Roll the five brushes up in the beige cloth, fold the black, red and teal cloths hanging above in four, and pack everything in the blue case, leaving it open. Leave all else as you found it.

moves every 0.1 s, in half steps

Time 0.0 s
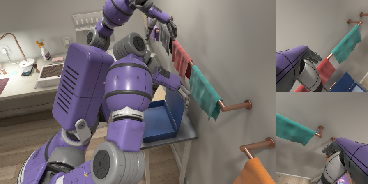C541 R517616367500600500599500488096t515488623i521606624m504606625r487607622e483605305 L519603452500600500401500512096t515512623i521394624m504394625r487393622e447609466

hold
hold
B500502501
B500505501
B499507502
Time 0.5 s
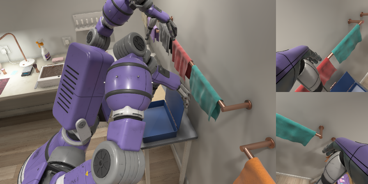C541 R517616367500600500599500488096t515488623i521606624m504606625r487607622e483605306 L519603453500600500401500512096t515512623i521394624m504394625r487393622e446609467

B499510502
B499512503
B499514503
B499516504
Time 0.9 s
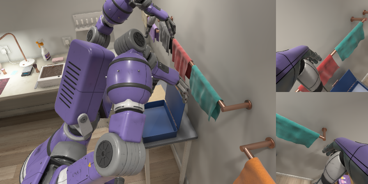C541 R518617374500600500599500489096t515488623i521606624m504606625r487607622e483605311 L519603459500600500401500511096t515512623i521394624m504394625r487393622e446609472

B499518505
B498520505
B498523506
B498525506
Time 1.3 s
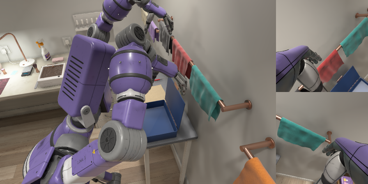C541 R518616384500600500600500491096t515488623i521606624m504606625r487607622e484605320 L517603470500600500400500509096t515512623i521394624m504394625r487393622e444609481

B498527507
B498528507
B498530507
B498532508
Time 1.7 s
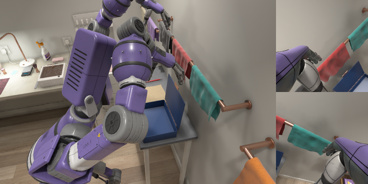C541 R518616398500600500600500492096t515488623i521606624m504606625r487607622e486605333 L516603484500600500400500508096t515512623i521394624m504394625r487393622e443609493

B497533508
B497534509
B497537509
B497538510
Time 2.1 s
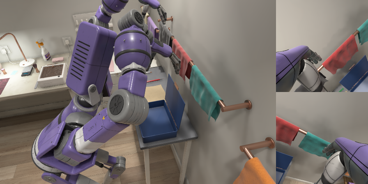C541 R517616415500600500600500495096t515488623i521606624m504606625r487607622e487605349 L513603500500600500400500505096t515512623i521394624m504394625r487393622e440609507

B497539510
B497539510
B497540510
B496541510
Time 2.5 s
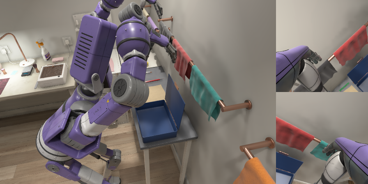C541 R516616434500600500600500498096t515488623i521606624m504606625r487607622e488605367 L510603520500600500400500502096t515512623i521394624m504394625r487393622e436609524

B496543510
B496543510
B497543511
B497543511
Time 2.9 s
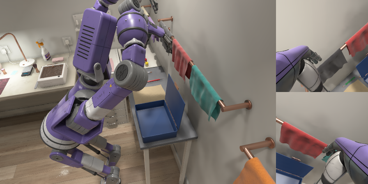C541 R514616455500600500600500501096t515488623i521606624m504606625r487607622e488605387 L505603540500600500400500499096t515512623i521394624m504394625r487393622e432609543

B497542511
B496544511
B496543511
B496542510
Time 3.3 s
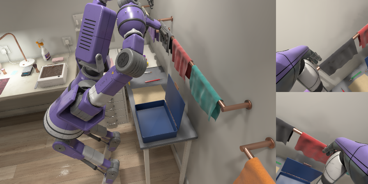C541 R512616476500600500600500504096t515488623i521606624m504606625r487607622e488605407 L500603561500600500400500496096t515512623i521394624m504394625r487393622e427609561

B497542511
B497542511
B497541510
B496540510
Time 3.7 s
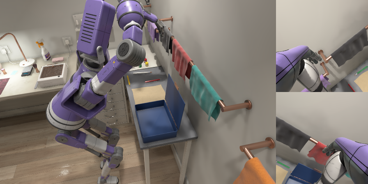C541 R509617496500600500600500507096t515488623i521606624m504606625r487607622e487605426 L495603580500600500400500493096t515512623i521394624m504394625r487393622e421609578

B496540510
B497539510
B497537509
B497536509
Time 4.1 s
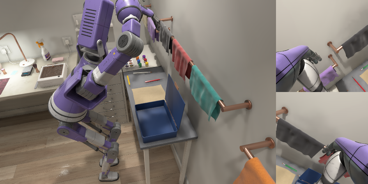C541 R506617514500600500600500510096t515488623i521606624m504606625r487607622e486605444 L489603598500600500400500490096t515512623i521394624m504394625r487393622e416609594

B497535509
B498533508
B498531508
B498530507
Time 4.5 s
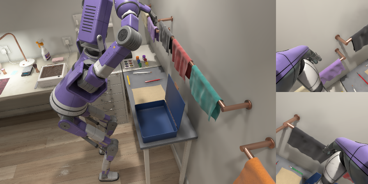C541 R503617530500600500599500512096t515488623i521606624m504606625r487607622e484605459 L484603613500600500401500488096t515512623i521394624m504394625r487393622e411609608

B498528507
B498526506
B498524506
B498522506
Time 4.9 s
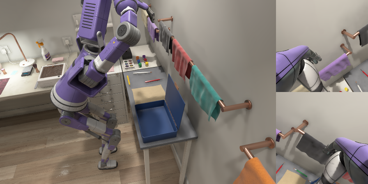C541 R500616542500600500599500514096t515488623i521606624m504606625r487607622e483605471 L480603625500600500401500486096t515512623i521394624m504394625r487393622e407609619

B498521506
B498518505
B499516504
B499513503
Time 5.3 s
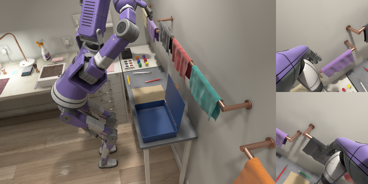C541 R498616549500600500599500515096t515488623i521606624m504606625r487607622e481605480 L477603633500600500401500485096t515512623i521394624m504394625r487393622e403609626

B499511502
B499509502
B500506502
B500504501
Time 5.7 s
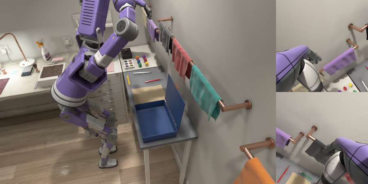C541 R497616554500600500599500516096t515488623i521606624m504606625r487607622e481605484 L475603637500600500401500484096t515512623i521394624m504394625r487393622e402609630

hold
hold
hold
R501508503501496498500
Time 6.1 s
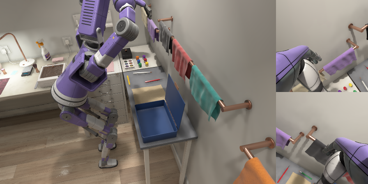C541 R497617554500600500599500516096t515488623i521606624m504606625r487607622e481605485 L475603637500600500401500484096t515512623i521394624m504394625r487393622e402609630

R502516507501492498500e504502489
R506532513501486496500e507504479
R507544515504480495500e517516476
R510560520504474495500e529532479
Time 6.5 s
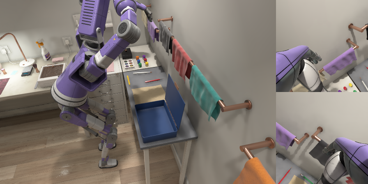C541 R498622556503600501597497525096t515488623i521606624m504606625r487607622e483607482 L475603637500600500401500484096t515512623i521394624m504394625r487393622e402609630

R513568524505470493500
R514572526505468491500
R512572526505466491500
R511574527505466493500
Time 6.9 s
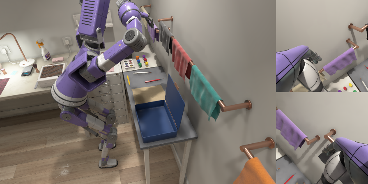C541 R501638562508599506587490548096t515488623i521606624m504606625r487607622e490616478 L476603637500600500401500484096t515512623i521394624m504394625r487393622e402609630

R511576527505466493500
R512576526505468491500e534568487
R512576521508468490500e534576482
R507574515512472490500
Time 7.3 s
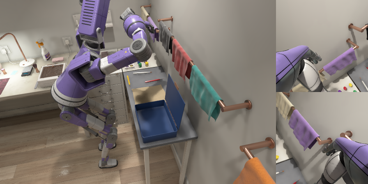C541 R504654567513598513573482566096t515488623i521606624m504606625r487607622e497629475 L476603637500600500401500484096t515512623i521394624m504394625r487393622e402609630

R505578510515474488500
R501582504519476488500
R497584501522476487500
R495584496524478487500
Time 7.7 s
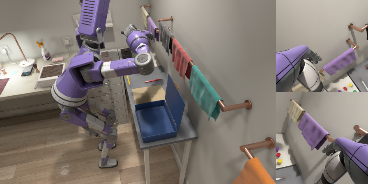C541 R504668569518595526561469573096t515488623i521606624m504606625r487607622e501645467 L476603637500600500401500484096t515512623i521394624m504394625r487393622e402609630

R495586496524478487500
R495586496524478487500
R494584498524478487500
R494584498524480487500
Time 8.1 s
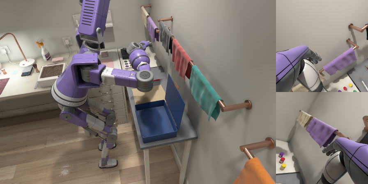C541 R503687569521586546543449575096t515488623i521606624m504606625r487607622e500665456 L476603637500600500401500484096t515512623i521394624m504394625r487393622e402609630

R497582497524480487500
R497580497524480487500e457612459
R497574497521482488500e441632470
R496570499519482490500e429634479
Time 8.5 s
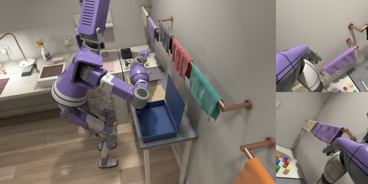C541 R502702569521576561528435571096t515488623i521606624m504606625r487607622e491688448 L476603637500600500401500484096t515512623i521394624m504394625r487393622e402609630

R501566498519484490500e431606484
R501552498516488491500e449566488
R501538498511492493500e467540492
R500518500506496496500e482520498
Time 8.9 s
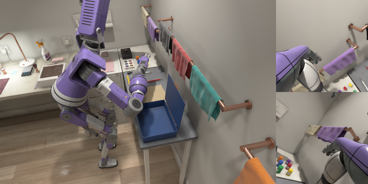C541 R502711569520569570518427566096t515488623i521606624m504606625r487607622e481704446 L476603637500600500401500484096t515512623i521394624m504394625r487393622e402609630

Re494508500
hold
R500500500
hold
R500500500501500503500
R496498501504500508500
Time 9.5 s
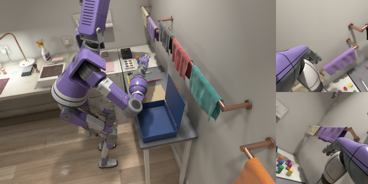C541 R502712569519568570518427566096t515488623i521606624m504606625r487607622e480705446 L476603637500600500401500484096t515512623i521394624m504394625r487393622e402609630

R489496502505498517500
R481492506509496529500
R476486506513496541500
R470482506517494553500
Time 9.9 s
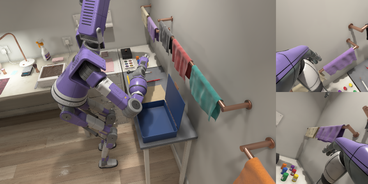C541 R498710570505566575531428562096t515488623i521606624m504606625r487607622e479706446 L476603637500600500401500484096t515512623i521394624m504394625r487393622e402609630

R466474507519492564500e501498498
R464468506522490574500e502498501
R464458504526490588500
R470448502529490597500
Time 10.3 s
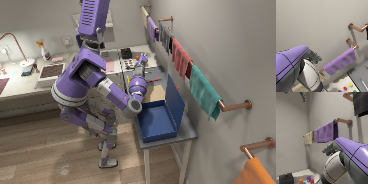C541 R489703572471547583561443554096t515488623i521606624m504606625r487607622e479706446 L476603637500600500401500484096t515512623i521394624m504394625r487393622e402609630

R475438499529488608500
R484434496531486615500e500500500
R497432490532484622500e501498498
R514430486534482629500
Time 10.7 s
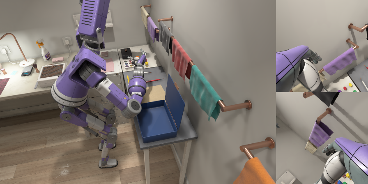C541 R485688571445492583584492554096t515488623i521606624m504606625r487607622e478707446 L476603637500600500401500484096t515512623i521394624m504394625r487393622e402609630

R530434481535482638500
R545444480536480643500
R557458478537478645500e495506502
R568474478539478646500e497502501
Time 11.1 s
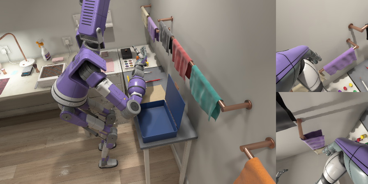C541 R494673566477429566552549570096t515488623i521606624m504606625r487607622e477708446 L475603637500600500401500484096t515512623i521394624m504394625r487393622e402609630

R574494478541478646500e493508502
R576514478542480649500e493508502
R573534482543480647500e494506500
R560550486542482643500e494506500
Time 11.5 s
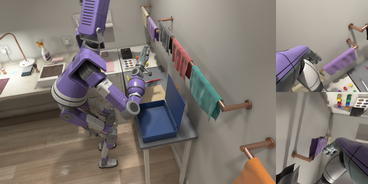C541 R512675561551427544485543589096t515488623i521606624m504606625r487607622e476710446 L476603637500600500401500484096t515512623i521394624m504394625r487393622e402609630

R548562490543484641500e496506501
R534570495542486636500e496506501
R520576497542490632500e496504501
R506574500539494622500e496504501
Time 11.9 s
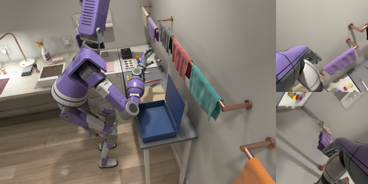C541 R522691559592488538461484591096t515488623i521606624m504606625r487607622e474711446 L476603637500600500401500484096t515512623i521394624m504394625r487393622e402609630

R495574502536496617500e496504501
R485568505533498610500e497504501
R477560505529500602500e497504501
R471552504526504592500e497504501
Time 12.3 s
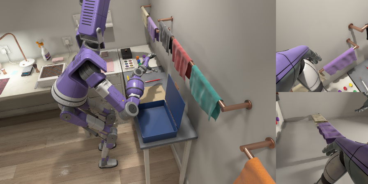C541 R519708560576548544491441580096t515488623i521606624m504606625r487607622e474712447 L476603637500600500401500484096t515512623i521394624m504394625r487393622e402609630

R471544504521504582500e497502501
R471538504517504570500e498502499
R473530503514504560500e498502499
R476524502510504548500e498500499
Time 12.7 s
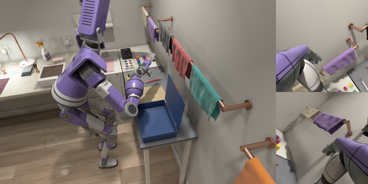C541 R511717561545573550526435571096t515488623i521606624m504606625r487607622e473713447 L476603637500600500401500484096t515512623i521394624m504394625r487393622e402609630

R482516502508504537500e498500499
R489510502506502524500
R494506500502502511500
R498502499501500504500
